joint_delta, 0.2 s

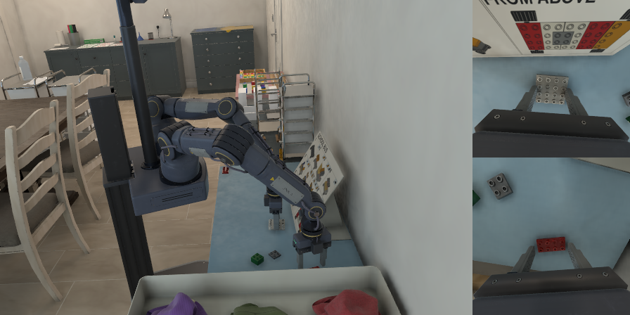R joints 69 57 30 78 -57 45 -101, 379 -571 35, 0 0 -100, 100 -6 0, 66. L joints -43 102 21 44 -44 57 47, 385 -285 20, 0 0 -100, -43 -90 0, 57. Torso joints 588. Base. Camera -108 -1428 883, 26 87 -42, 94 -32 -7

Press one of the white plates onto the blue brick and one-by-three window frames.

L505469497534504501515490
